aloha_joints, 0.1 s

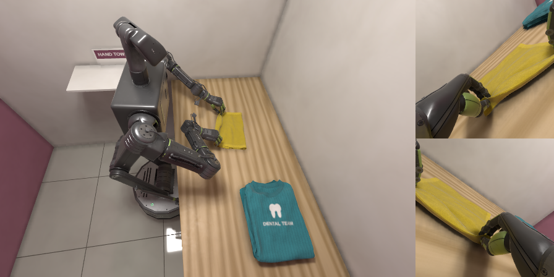R joints 56 8 -113 110 -5 -105 115, 370 38 31, 37 1 -93, 93 -6 37, 0, tips 15 47 121, 24 59 126, 4 59 126, -13 52 122, -28 53 109. L joints -12 63 -27 120 -6 -27 64, 407 267 32, 36 -13 -93, -90 23 -38, 0, tips 16 -43 123, 22 -58 126, 5 -57 126, -13 -50 121, -27 -51 110. Torso joints 462. Base. Camera 233 -625 1020, 7 56 -82, 100 -2 7
[-0.205, 1.102, -0.469, 2.096, -0.112, -0.467, 1.116, 0.00, 0.016, -0.043, 0.123, 0.022, -0.058, 0.126, 0.005, -0.057, 0.126, -0.013, -0.050, 0.121, -0.027, -0.051, 0.110, 0.984, 0.133, -1.966, 1.925, -0.079, -1.839, 2.001, 0.00, 0.015, 0.047, 0.121, 0.024, 0.059, 0.126, 0.004, 0.059, 0.126, -0.013, 0.052, 0.122, -0.028, 0.053, 0.109, 0.462, 0.000, 0.000, 0.000]

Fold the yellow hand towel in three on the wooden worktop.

[-0.221, 1.092, -0.458, 2.092, -0.128, -0.456, 1.122, 0.00, 0.021, -0.080, 0.100, 0.019, -0.032, 0.114, 0.005, -0.043, 0.119, -0.013, -0.050, 0.121, -0.027, -0.051, 0.110, 0.980, 0.133, -1.968, 1.921, -0.082, -1.836, 2.003, 0.00, 0.021, 0.079, 0.101, 0.019, 0.034, 0.114, 0.005, 0.044, 0.119, -0.013, 0.052, 0.122, -0.028, 0.053, 0.109, 0.462, 0.000, 0.000, 0.000]
